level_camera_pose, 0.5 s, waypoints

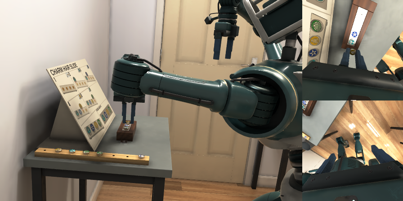R 278 51 1031, 0 100 0, 58 0 81, 110. L -65 300 937, 0 100 -1, 100 0 6, 18. Base. Camera 1178, 1 23 97, 100 -7 0
R569513508500600500558500581110 L484575484500600499600500506018 B500500500

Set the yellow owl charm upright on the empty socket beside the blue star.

L482577500500600500600500496000 B499500500
